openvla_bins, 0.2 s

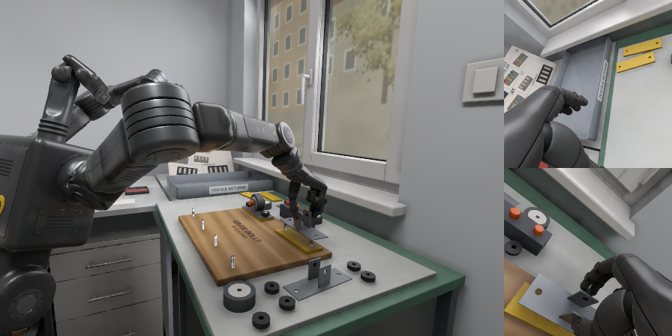R 141 120 709, -1 99 15, 91 -5 41, 37, tips 15 20 124, 24 72 126, 6 72 125, -11 42 56, -22 42 51. L -269 -106 1012, -2 99 15, -49 12 -86, 96, tips 15 12 123, 21 -106 124, 4 -106 125, -13 -107 122, -28 -104 102. Base. Camera 335, 2 -99 -15

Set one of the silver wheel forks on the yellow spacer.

120 128 131 127 126 127 59 128 128 128 128 128 128 128 128 128 128 128 128 128 128 128 128 128 128 128 128 128 255 128 128 128 128 128 128 128 128 128 128 128 128 128 128 128 128 128 128
